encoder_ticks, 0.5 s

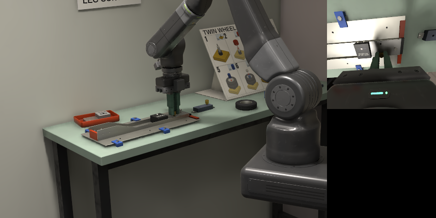R joints 12 39 92 0 49 -168, 506 -166 39, -1 0 -100, -42 -91 0, 11. Torso joints 441. Camera -296 1410 535, 45 -85 -27, -89 -46 -5
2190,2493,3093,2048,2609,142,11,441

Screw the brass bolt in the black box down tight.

2193,2491,3094,2053,2607,779,0,441
